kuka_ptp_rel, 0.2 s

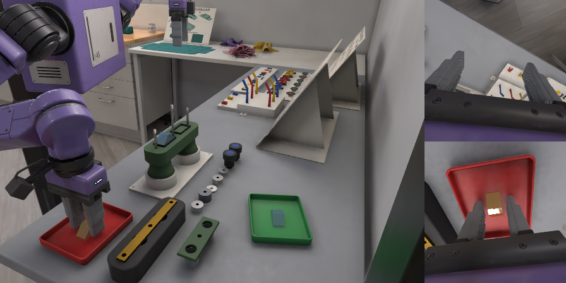R joints 134 135 50 125 -71 -128 -28, 279 -505 875, 0 0 -100, -95 31 0, 36. L joints 142 40 68 124 99 98 -137, 345 98 1114, 0 0 -100, 0 100 0, 94. Torso joints 754. Base. Camera 546 -909 1269, -8 89 -46, 99 10 2

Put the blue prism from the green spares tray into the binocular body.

R: PTP_REL {A1 -2.11, A2 -2.48, A3 3.81, A4 1.05, A5 5.17, A6 -1.93, A7 2.08}
R: GRIP(40.0)
L: PTP_REL {A1 0.02, A2 0.05, A3 0.00, A4 0.05, A5 0.00, A6 0.00, A7 0.01}
